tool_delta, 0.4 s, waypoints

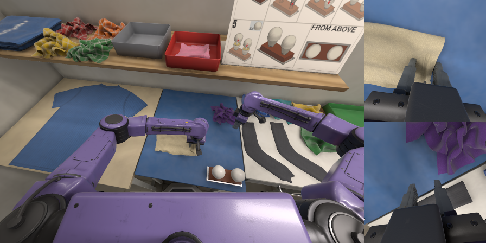R 328 628 382, 0 100 0, 51 0 86, 34. L 69 683 272, -3 100 0, 99 3 -14, 35. Base. Head 0 57. Camera 696, 0 84 54, 100 0 0

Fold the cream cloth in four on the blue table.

R500501500 L500495504500499500490 B500500500 E501500
